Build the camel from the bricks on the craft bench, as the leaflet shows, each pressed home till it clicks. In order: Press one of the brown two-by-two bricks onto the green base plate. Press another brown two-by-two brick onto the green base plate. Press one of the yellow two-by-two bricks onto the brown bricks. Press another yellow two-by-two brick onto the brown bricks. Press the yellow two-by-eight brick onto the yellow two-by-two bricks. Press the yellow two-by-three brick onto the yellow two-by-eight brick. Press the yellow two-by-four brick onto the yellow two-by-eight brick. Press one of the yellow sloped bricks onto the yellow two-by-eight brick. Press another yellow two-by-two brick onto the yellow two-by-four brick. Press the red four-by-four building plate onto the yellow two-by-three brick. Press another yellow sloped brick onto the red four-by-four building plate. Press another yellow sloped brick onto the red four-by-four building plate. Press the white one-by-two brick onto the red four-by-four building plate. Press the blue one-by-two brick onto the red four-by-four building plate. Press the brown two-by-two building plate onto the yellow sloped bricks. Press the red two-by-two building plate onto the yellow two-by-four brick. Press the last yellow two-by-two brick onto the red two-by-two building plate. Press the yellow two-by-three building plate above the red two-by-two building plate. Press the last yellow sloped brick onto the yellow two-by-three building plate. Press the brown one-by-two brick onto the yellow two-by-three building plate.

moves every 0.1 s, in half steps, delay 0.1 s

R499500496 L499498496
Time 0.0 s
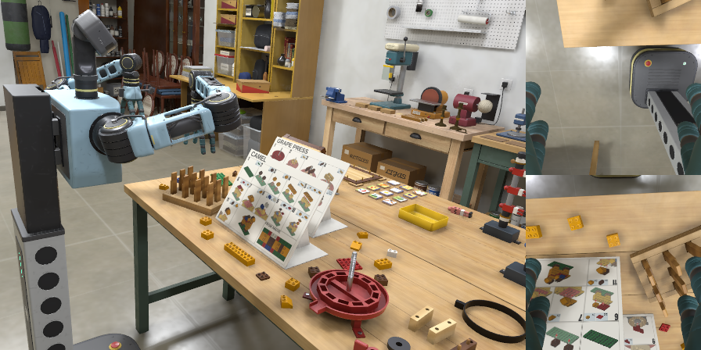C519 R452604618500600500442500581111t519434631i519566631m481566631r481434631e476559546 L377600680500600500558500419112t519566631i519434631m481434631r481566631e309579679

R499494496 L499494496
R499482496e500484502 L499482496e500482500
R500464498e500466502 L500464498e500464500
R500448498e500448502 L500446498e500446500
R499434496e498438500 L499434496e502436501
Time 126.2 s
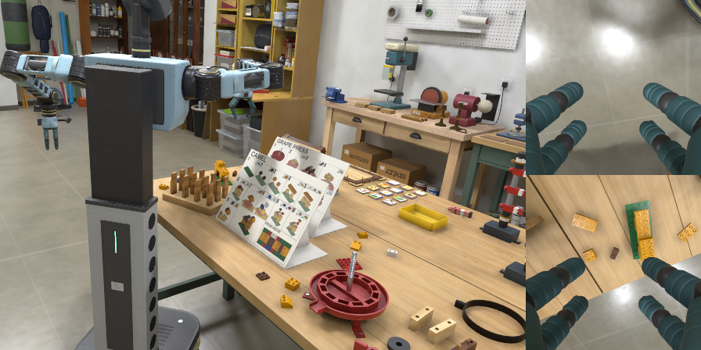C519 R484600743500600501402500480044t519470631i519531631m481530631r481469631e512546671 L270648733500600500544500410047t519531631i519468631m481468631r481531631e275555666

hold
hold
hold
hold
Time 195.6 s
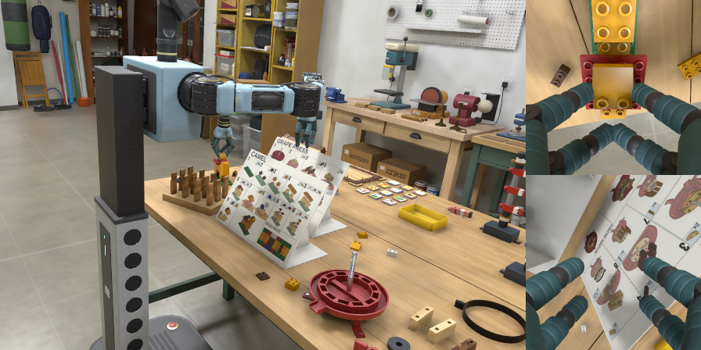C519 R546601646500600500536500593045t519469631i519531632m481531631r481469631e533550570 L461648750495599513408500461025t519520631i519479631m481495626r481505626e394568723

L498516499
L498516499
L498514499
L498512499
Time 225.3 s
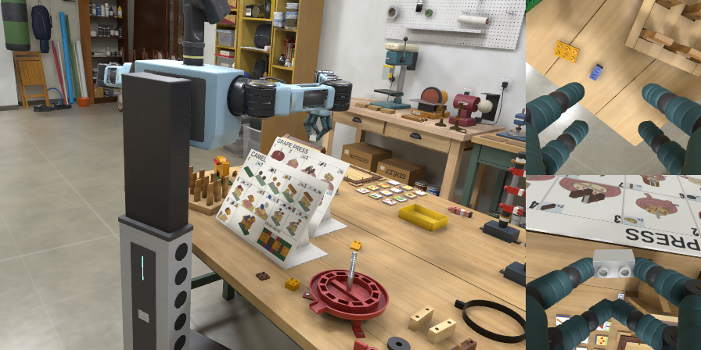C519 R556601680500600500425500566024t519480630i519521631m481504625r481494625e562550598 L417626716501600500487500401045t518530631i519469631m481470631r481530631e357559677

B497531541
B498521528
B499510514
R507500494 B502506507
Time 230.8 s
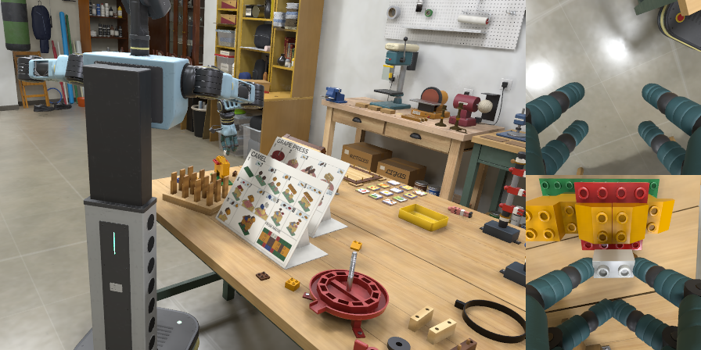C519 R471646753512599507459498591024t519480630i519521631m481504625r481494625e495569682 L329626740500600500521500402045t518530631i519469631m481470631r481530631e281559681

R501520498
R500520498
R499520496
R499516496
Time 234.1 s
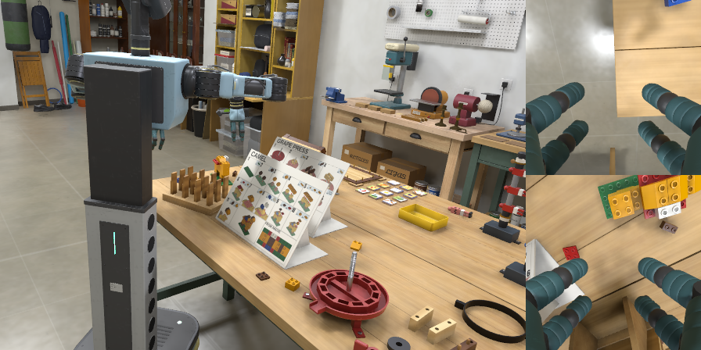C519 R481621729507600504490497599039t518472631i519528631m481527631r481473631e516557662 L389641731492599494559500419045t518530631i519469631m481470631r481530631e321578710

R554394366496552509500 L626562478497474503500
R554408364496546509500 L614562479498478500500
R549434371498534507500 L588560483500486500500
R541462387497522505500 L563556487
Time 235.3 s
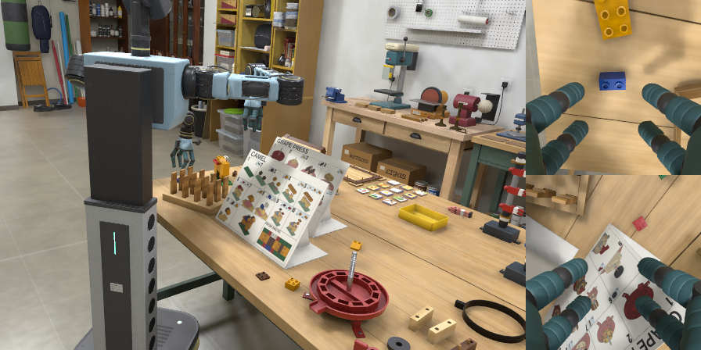C519 R496601693500600500528500596039t518472631i519528631m481527631r481473631e526551622 L419661726490599490573500432045t518530631i519469631m481470631r481530631e354588706

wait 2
R494498499 L496500499
hold
L496500499
hold
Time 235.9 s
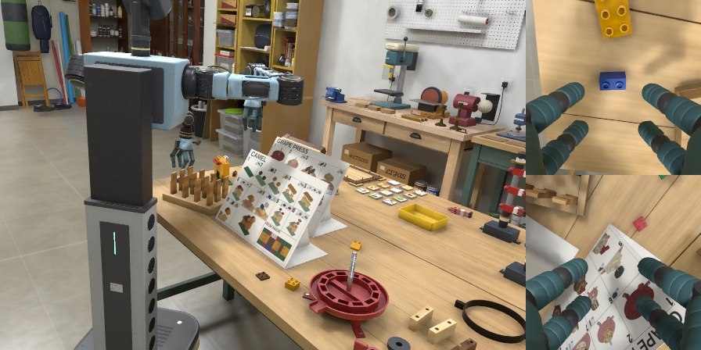C519 R496601693500600500528500596039t518472631i519528631m481527631r481473631e526551623 L418661726490599490573500432045t518530631i519469631m481470631r481530631e353588706

hold
L487518489500496500500
L478538478500492500500e486514493
L475554473500492500500e483520490
L477556475e489520488
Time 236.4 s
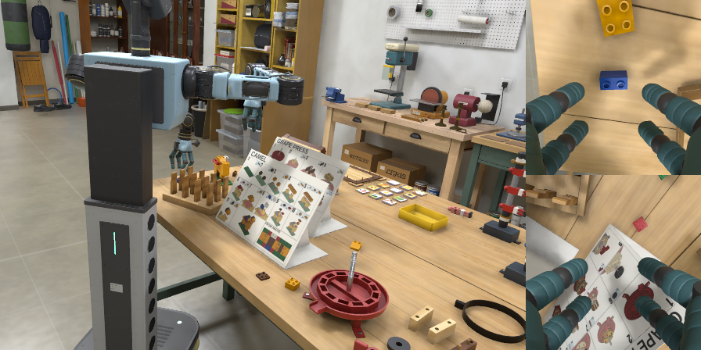C519 R496601693500600500528500596039t518472631i519528631m481527631r481473631e526551623 L417664725490599489575500433045t518530631i519469631m481470631r481530631e352589706

L483550481500496500500
L489542488
L494530493
L495522495
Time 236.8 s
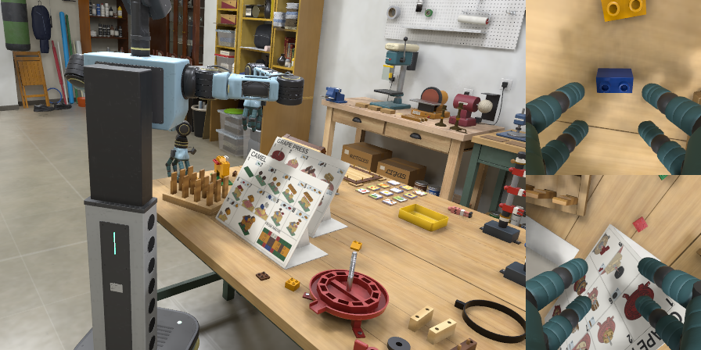C519 R496601693500600500528500596039t518472631i519528631m481527631r481473631e526551623 L414672722491599489576500435045t518530631i519469631m481470631r481530631e351592704

hold
L498506499
hold
hold
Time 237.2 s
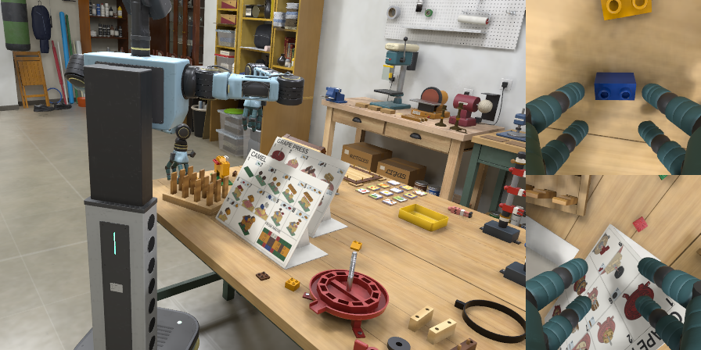C519 R496601693500600500528500596039t518472631i519528631m481527631r481473631e526551623 L414675722491599489576500436045t518530631i519469631m481470631r481530631e351593703

hold
Lt500494500i500506500m500506500r500494500
Lt500488500i500512500m500512500r500488500
Lt500488500i500512500m500512500r500488500
Lt500495500i500505500m500504500r500495500
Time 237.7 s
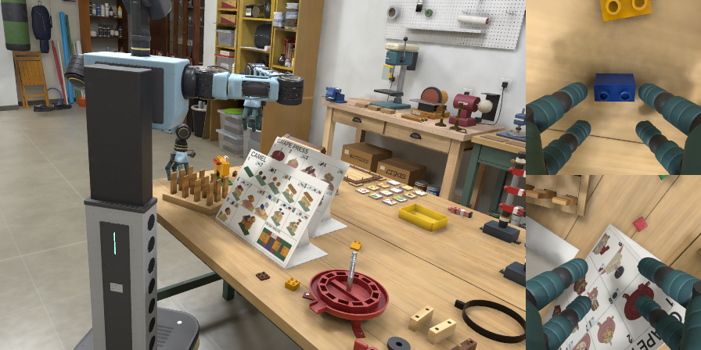C519 R496601693500600500528500596039t518472631i519528631m481527631r481473631e526551623 L414675722491599489576500436036t518525631i519474631m481474631r481526631e352593703

Lt500493497i500512496m500512496r500489496
Lt500483492i500529487m500526487r500475488
Lt500473486i500541476m500538476r500463477
Li500540476m500529480r500471481
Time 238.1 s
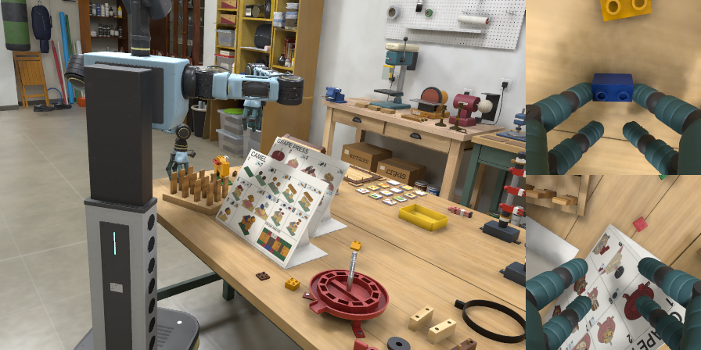C519 R496601693500600500528500596039t518472631i519528631m481527631r481473631e526551623 L414675722491599489576500436026t518520630i519478631m481489628r481512628e352593703

Lt500472487i500543474m500524484r500476484
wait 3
L498498499
L498492499
L496480499
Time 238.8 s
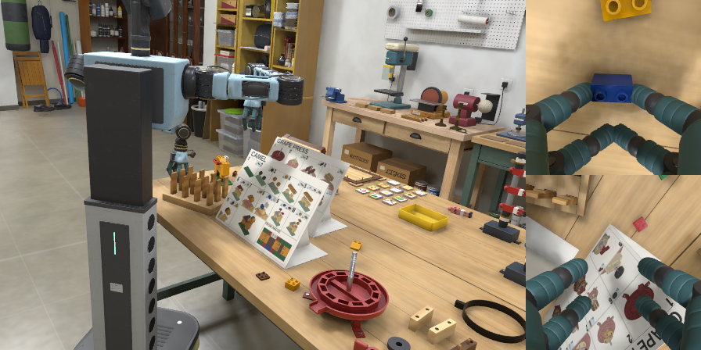C519 R496601693500600500528500596039t518472631i519528631m481527631r481473631e526551623 L414675722491599489576500436024t518519629i519478631m481496625r481506625e352593703

L491454504503498497500
L482424510505494495500
L472390519510488491500e431462531
L463364525512482489500e419452532
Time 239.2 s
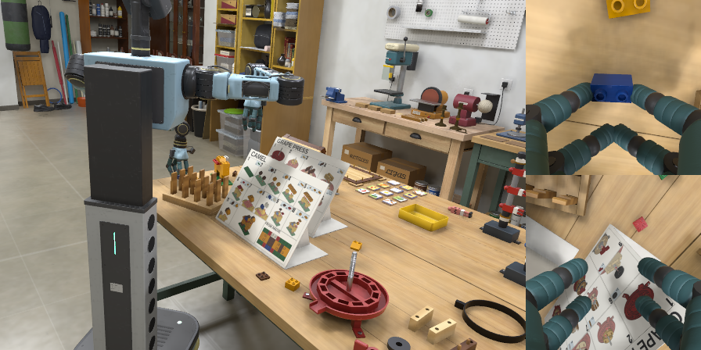C519 R496601693500600500528500596039t518472631i519528631m481527631r481473631e526551623 L413669723492599491577500436024t518519629i519478631m481496625r481506625e348592705

L461358528514480488500e421448529
L463366525512482491500
L471394517509488494500
L480424511505492497500
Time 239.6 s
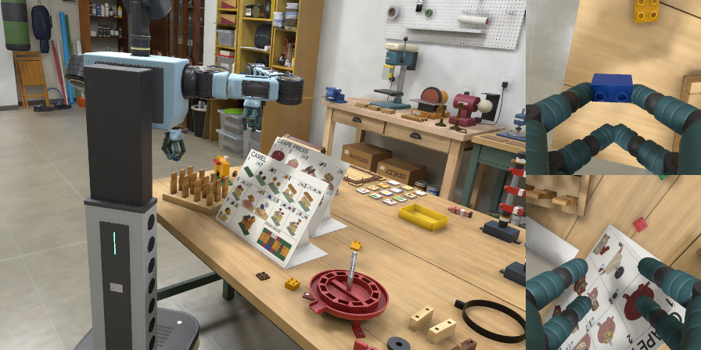C519 R495601693500600500528500596039t518472631i519528631m481527631r481473631e526551623 L408648727499600498583500444024t518519629i519478631m481496625r481506625e335584710

L489456505t501474488
hold
hold
hold
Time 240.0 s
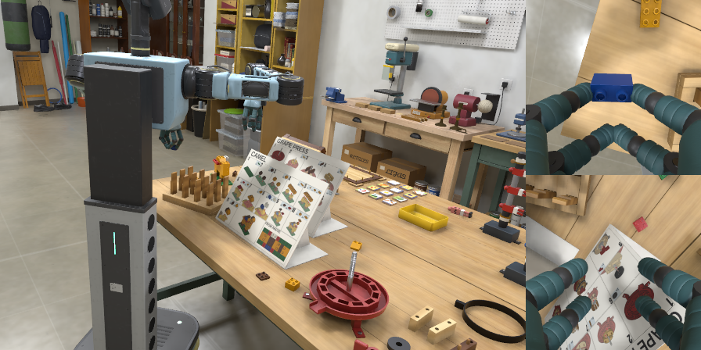C519 R496601693500600500528500596039t518472631i519528631m481527631r481473631e526551623 L406639729501600500585500447024t519519629i519478631m481496625r481506625e331581711

hold
B500500499
B498498492
B494495479
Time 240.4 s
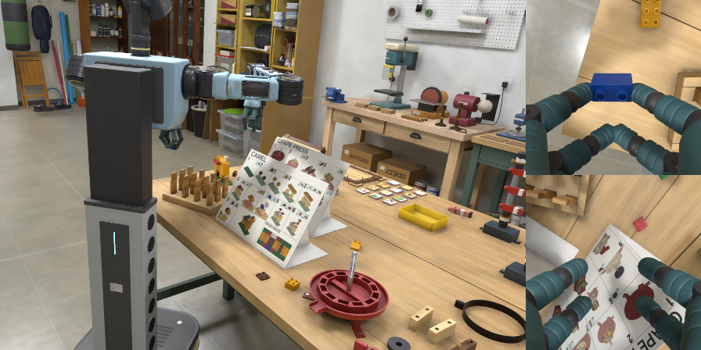C519 R496601693500600500528500596039t518472631i519528631m481527631r481473631e526551623 L406638729500600500585500447024t519519629i519478631m481496625r481506625e331581711

B489491465
B485488452
B482485440
L501498496 B479484432
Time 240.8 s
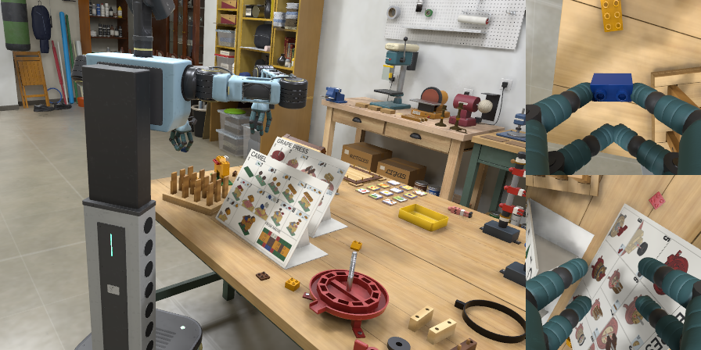C519 R506601675500600500539500592039t518472631i519528631m481527631r481473631e528551605 L421638721500600500578499437024t519519629i519478631m481496625r481506625e342581712

B478483428
B477483427
B478483429
B480485434
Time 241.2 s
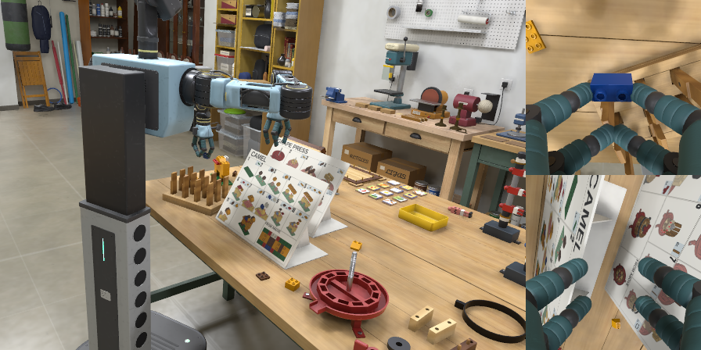C519 R521601639500600500558500581039t518472631i519528631m481527631r481473631e526551567 L447638702500600500563500422024t519519629i519478631m481496625r481506625e368581710

Li501543473 B483487442
B486489453
B490491467
B494495481
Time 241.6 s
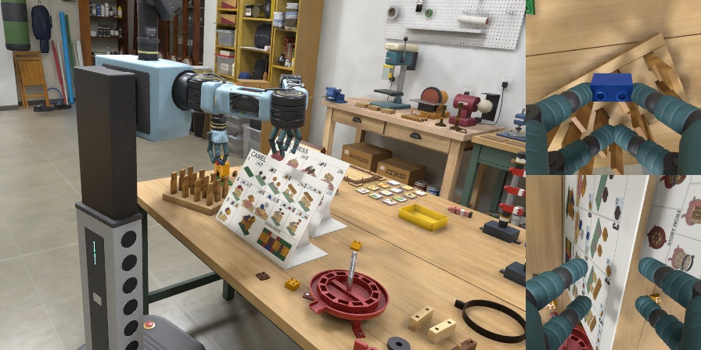C519 R526601610500600500571500571039t518472631i519528631m481527631r481473631e519551537 L464638685500600500549500413024t519519629i519478631m481496625r481506625e388581705

B501500490
B512505483
B525510466
B536513450
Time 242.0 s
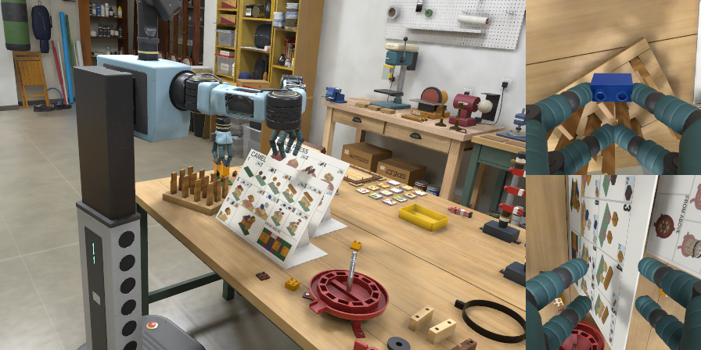C519 R526600605500600500574499567039t518472631i519528631m481527631r481473631e517551531 L469638683500600500545500410024t519519629i519478631m481496625r481506625e394581706

B541515443
Lt499474489i501543473 B540514445
Li501543473 B532512455
Li501543473 B520507472
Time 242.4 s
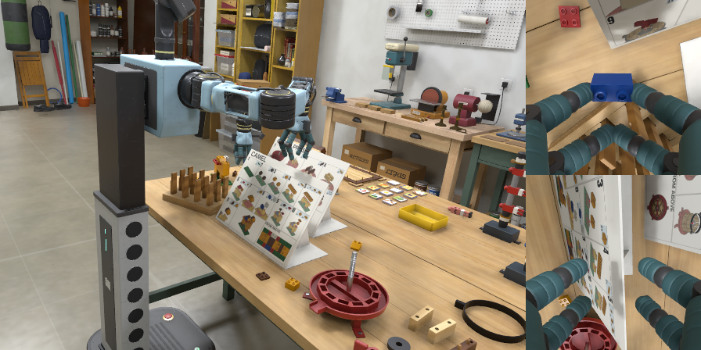C519 R535601604500600500584500554039t518472631i519528631m481527631r481473631e512551530 L490639689500600499530499404025t519519630i519479631m481496625r481506625e419581722

Lt500473488i501543473
R490496492 Li501542473m500523484
Lt500474488i501542473
Li501542473
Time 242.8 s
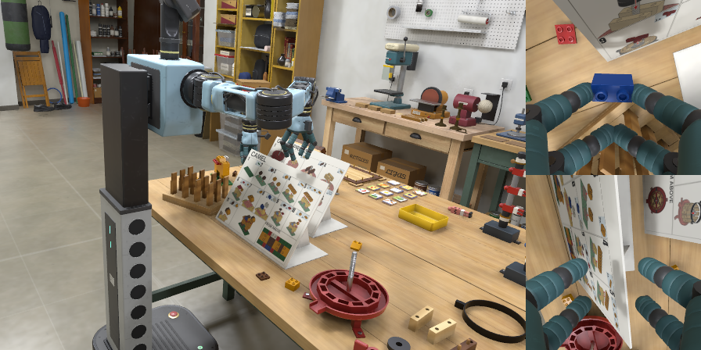C519 R535601601500600500586500551039t518472631i519528631m481527631r481473631e510551529 L493638688500600500527500404025t518519630i519479631m481496625r481506625e427581726

Li501542473
Li501542473
hold
hold
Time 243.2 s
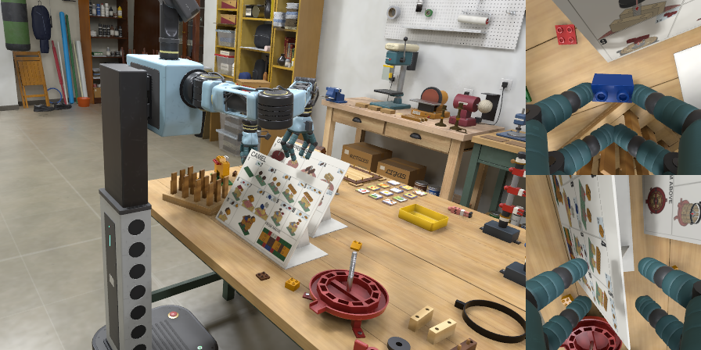C519 R536601602500600500586500552039t518472631i519528631m481527631r481473631e510551530 L494639689500600499527499404025t518519630i519479631m481496625r481506625e427581726

R492490492t500496500i500504500m500504500r500496499 L492492502
R490486484r500496499 L486486512
R482492461500502500500r500497500 L475482533
R475506432500506500500 L461482552499498502500
